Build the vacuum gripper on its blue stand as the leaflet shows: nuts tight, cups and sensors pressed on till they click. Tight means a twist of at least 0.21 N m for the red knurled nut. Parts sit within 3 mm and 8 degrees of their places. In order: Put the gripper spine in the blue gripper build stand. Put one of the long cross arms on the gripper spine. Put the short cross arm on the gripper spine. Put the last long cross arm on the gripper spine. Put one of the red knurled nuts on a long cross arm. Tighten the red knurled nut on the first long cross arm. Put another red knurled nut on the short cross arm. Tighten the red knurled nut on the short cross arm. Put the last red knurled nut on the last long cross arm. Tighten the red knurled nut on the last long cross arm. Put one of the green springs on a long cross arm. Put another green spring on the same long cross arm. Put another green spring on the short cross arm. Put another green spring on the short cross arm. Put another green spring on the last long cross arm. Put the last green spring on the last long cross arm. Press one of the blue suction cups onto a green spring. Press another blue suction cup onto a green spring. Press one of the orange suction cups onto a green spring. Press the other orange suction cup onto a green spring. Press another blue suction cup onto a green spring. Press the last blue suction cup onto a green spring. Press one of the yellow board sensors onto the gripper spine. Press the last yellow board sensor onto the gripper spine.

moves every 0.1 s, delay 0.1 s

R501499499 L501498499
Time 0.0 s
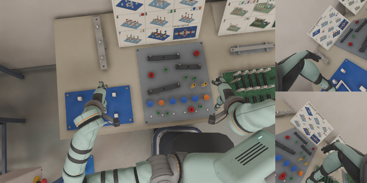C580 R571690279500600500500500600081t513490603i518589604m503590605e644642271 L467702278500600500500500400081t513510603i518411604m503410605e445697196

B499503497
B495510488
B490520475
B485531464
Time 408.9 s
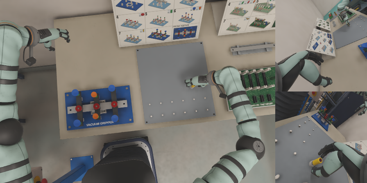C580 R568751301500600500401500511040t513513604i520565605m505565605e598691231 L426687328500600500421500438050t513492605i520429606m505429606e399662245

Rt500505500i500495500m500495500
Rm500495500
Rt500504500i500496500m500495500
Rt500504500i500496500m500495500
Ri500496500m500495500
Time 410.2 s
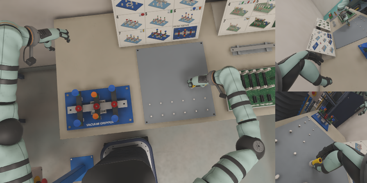C580 R567751301500600500401500511011t513525604i520550605m505547606e598691231 L426687328500600500421500438050t513492605i520429606m505429606e399662245

Rt500503499i500499499m500497498
Rt501511497i499497498m500495497
Rt501516495i499496498m499493497
Ri499495498
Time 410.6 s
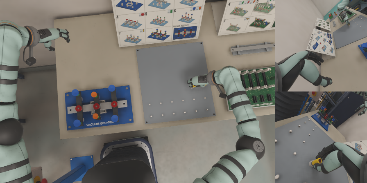C580 R567751301500600500401500511009t513525604i520548605m506545605e598691231 L426687328500600500421500438050t513492605i520429606m505429606e399662245

Rt501513496i499494498
hold
hold
R499488499
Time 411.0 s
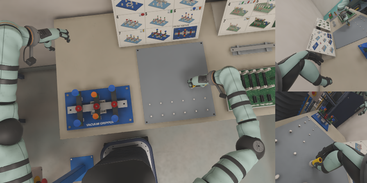C580 R567751301500600500401500511007t513527604i520548605m505545605e598691231 L426687328500600500421500438050t513492605i520429606m505429606e399662245

R498477499e503486501
R495465497
R488458496500501500500
R473467493500503500500t501514496i498492497
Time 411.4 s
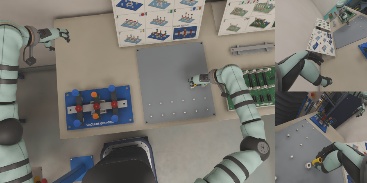C580 R566740301500600500401500511007t513527604i520548605m505545605e601683230 L426687328500600500421500438050t513492605i520429606m505429606e399662245

R458479491500504500500t501516495m500493497
R451487489500505501500t501517494i498491496m500492496
R450490489500505501500i498490496
R449491489500505501500
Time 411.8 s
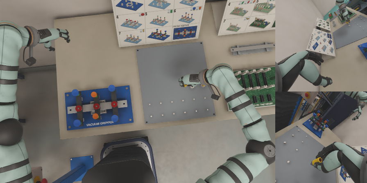C580 R551732298501600500401501517006t513528604i520548605m505545605e602680230 L426687328500600500421500438050t513492605i520429606m505429606e399662245

R449491488500505501500
R449490488500505501500
R449490489500505500500
R449491489500505500500
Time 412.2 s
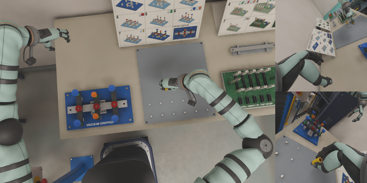C580 R528728293500600500403500525006t513528604i521548605m505545605e599680234 L426687328500600500421500438050t513492605i520429606m505429606e399662245

R449491488500504501500
R450491488500505501500
R450491488500505500500
R450491488500505500500
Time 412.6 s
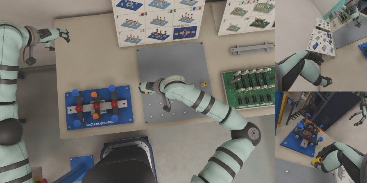C580 R503725288501600500406501533006t513528604i521548605m505545605e587682247 L426687328500600500421500438050t513492605i520429606m505429606e399662245

R450491489501505501500
R449492489501505501500
R449494488500505501500
R450496488500505501500
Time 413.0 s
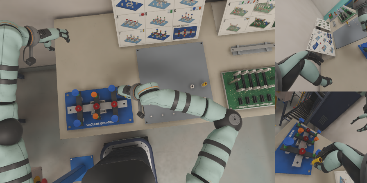C580 R483722284501600500408500539006t513528604i521548605m505545605e575683255 L426687328500600500421500438050t513492605i520429606m505429606e399662245

R450498488500505500500
R450499488500505500500
R450499488501505501500
R451498489501505501500
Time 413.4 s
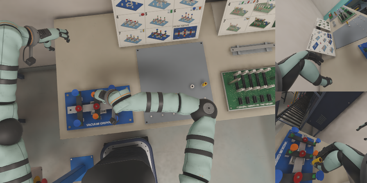C580 R460722279501600499411501546006t513528604i521548605m505545605e554683263 L425687328500600500421500438050t513492605i520429606m505429606e399662245

R451498489500505500500
R450499489500506500500
R451500489501506501500
R453506489501505501500
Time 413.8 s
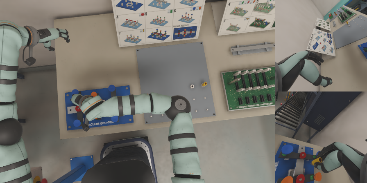C580 R438722275501600499415501553006t513528604i521548605m505545605e531682265 L425687328500600500421500438050t513492605i520429606m505429606e399662245

R458515490500504501500
R470528493500503501500
R484538496
R495533498501501501500
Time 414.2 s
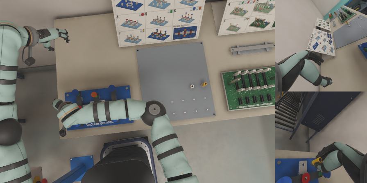C580 R418731271501600500419501558006t513528604i521548605m505545605e511688259 L425687328500600500421500438050t513492605i520429606m505429606e399662245

R501524499
R502512500t501514496i497491497m500493497
R502503500t500511496i498493497m500495497
hold
